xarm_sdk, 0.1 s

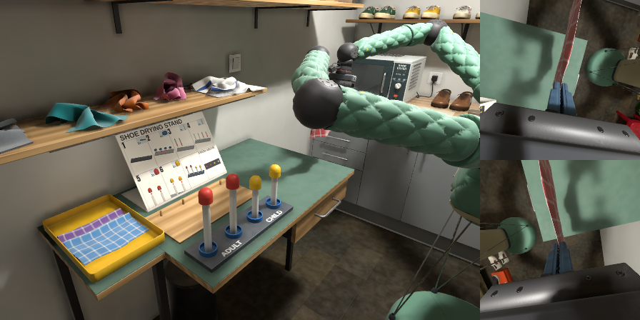R 686 -18 307, 0 23 -97, 100 2 0, 3. L 684 151 310, 0 -22 -97, -100 -2 0, 3. Base. Camera 94 1276 645, 61 -67 -42, -74 -67 0
right.set_servo_cartesian([685.9, -17.7, 307.3, 179.9, -13.3, 90.9])
right.set_gripper_position(20)
left.set_servo_cartesian([683.7, 150.8, 310.1, -180.0, -12.9, -89.0])
left.set_gripper_position(21)
base.move(0.0, 0.0, 0.0)

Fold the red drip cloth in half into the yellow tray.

right.set_servo_cartesian([685.5, -16.6, 308.0, 180.1, -12.8, 90.8])
right.set_gripper_position(41)
left.set_servo_cartesian([684.4, 152.4, 309.6, -180.0, -12.9, -89.1])
left.set_gripper_position(43)
base.move(0.0, -0.1, 0.0)
